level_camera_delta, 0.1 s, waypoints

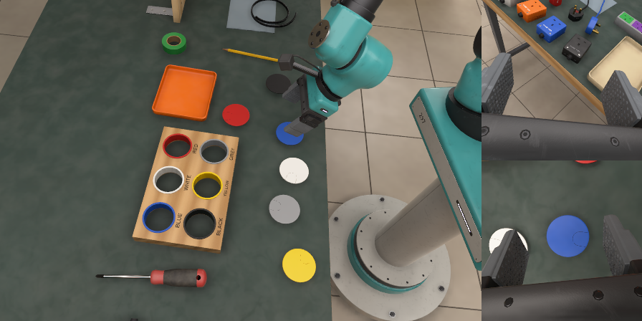R 156 654 504, -51 86 1, 2 0 100, 80. L 347 543 -71, -78 31 -55, -58 -3 81, 94. Camera 739, 6 86 50, 100 -6 0

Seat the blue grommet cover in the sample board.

R498523500500500500500 L500500500
